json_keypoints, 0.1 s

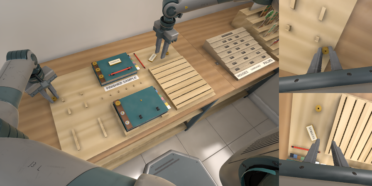R 680 -126 101, 0 0 -100, -99 -10 0, 38. L 705 466 24, 0 0 -100, -50 87 0, 21. Base. Camera 190 310 695, 45 -30 -84, -47 -88 6
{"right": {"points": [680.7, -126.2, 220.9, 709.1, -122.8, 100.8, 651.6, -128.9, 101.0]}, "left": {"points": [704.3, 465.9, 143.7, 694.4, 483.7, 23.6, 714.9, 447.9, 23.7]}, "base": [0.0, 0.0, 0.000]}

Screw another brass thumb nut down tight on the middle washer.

{"right": {"points": [710.3, -184.4, 191.9, 738.1, -174.5, 72.0, 683.4, -193.4, 71.8]}, "left": {"points": [704.4, 466.1, 143.0, 699.6, 474.6, 23.0, 709.5, 457.2, 23.1]}, "base": [0.1, 0.0, 0.000]}
